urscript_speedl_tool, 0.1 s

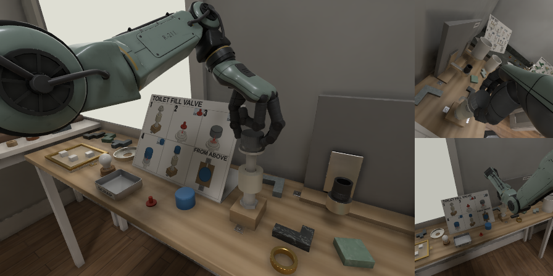R 97 178 441, 1 100 0, 80 0 -60, 48, tips 19 22 149, 31 89 150, 8 89 150, -13 49 79. Base. Camera 416, -1 38 92, 100 4 0

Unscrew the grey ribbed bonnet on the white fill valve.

speedl(in_tool([0.000, 0.000, 0.000, -0.05, -0.04, -0.83]), a=5)
rq_move(160)
set_thumb([0.007, 0.016, 0.001])
set_index([0.000, 0.000, 0.000])
set_middle([0.000, 0.019, 0.000])
set_ring([0.000, 0.000, 0.000])
set_base([0.000, 0.000, 0.00])
